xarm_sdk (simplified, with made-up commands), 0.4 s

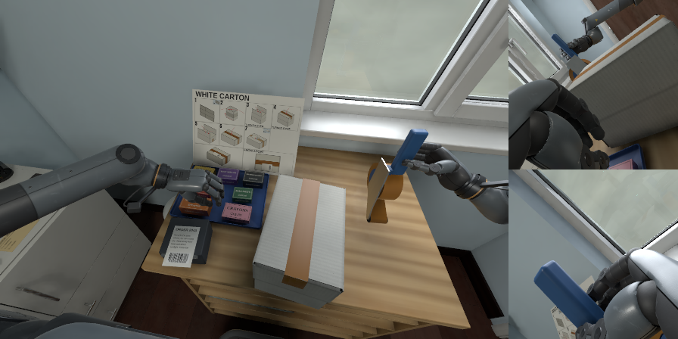R 569 -304 283, -4 100 0, 99 4 13, 17, tips 17 28 123, 25 63 125, 6 59 124, -13 55 119. L 438 180 158, 9 -42 -90, -20 88 -43, 13, tips 17 -33 124, 25 -62 124, 6 -62 125, -14 -62 121. Base. Camera 129 12 661, 66 11 -74, 16 -99 0
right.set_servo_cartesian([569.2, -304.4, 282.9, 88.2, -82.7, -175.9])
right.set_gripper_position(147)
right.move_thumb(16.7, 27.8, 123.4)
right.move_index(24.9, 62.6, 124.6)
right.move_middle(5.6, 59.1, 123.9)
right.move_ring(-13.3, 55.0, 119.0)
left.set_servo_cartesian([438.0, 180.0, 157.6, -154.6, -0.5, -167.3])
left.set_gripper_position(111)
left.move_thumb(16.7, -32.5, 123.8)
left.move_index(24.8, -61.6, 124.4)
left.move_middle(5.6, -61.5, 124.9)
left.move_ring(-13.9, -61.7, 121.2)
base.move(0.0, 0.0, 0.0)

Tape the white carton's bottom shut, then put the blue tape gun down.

right.set_servo_cartesian([573.8, -311.1, 281.5, 88.5, -83.2, -176.2])
right.set_gripper_position(13)
right.move_thumb(23.0, 60.8, 110.4)
right.move_index(23.4, 43.1, 116.9)
right.move_middle(5.6, 53.5, 121.9)
right.move_ring(-13.5, 51.2, 117.1)
left.set_servo_cartesian([437.6, 179.9, 157.1, -154.6, -0.5, -167.3])
left.set_gripper_position(114)
left.move_thumb(16.7, -32.2, 123.8)
left.move_index(24.5, -61.8, 124.4)
left.move_middle(5.6, -61.7, 124.9)
left.move_ring(-14.2, -62.2, 121.2)
